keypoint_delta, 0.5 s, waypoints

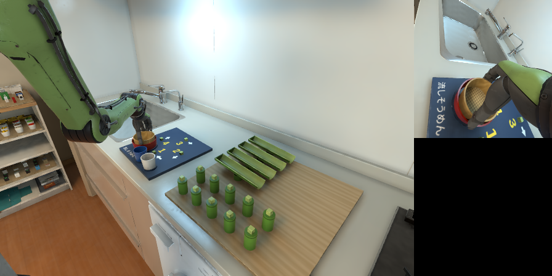R -303 463 882, 4 100 0, -7 0 100, 92, tips 15 -10 124, 21 97 126, 4 96 125, -12 93 122. Base. Camera 532, -1 48 88, 100 3 0

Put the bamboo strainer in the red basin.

R500503500499500516501500486t500508502i499498500m500495500r500500500 B500500500
